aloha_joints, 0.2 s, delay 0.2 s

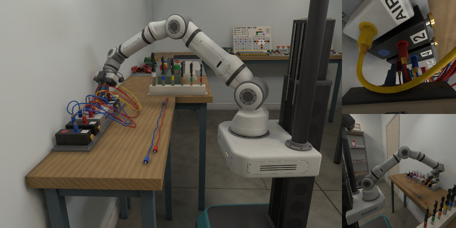R joints 30 46 72 45 68 -107, 713 -203 77, 36 55 -76, -84 54 0, 13. Torso joints 361. Base. Camera 397 1028 411, -2 -94 -33, -100 3 -2
[0.517, 0.799, 1.250, 0.787, 1.180, -1.861, 0.12, 0.361, 0.000, 0.000, 0.000]

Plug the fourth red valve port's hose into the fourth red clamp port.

[0.518, 0.798, 1.248, 0.784, 1.185, -1.858, 0.25, 0.362, 0.000, 0.000, 0.000]
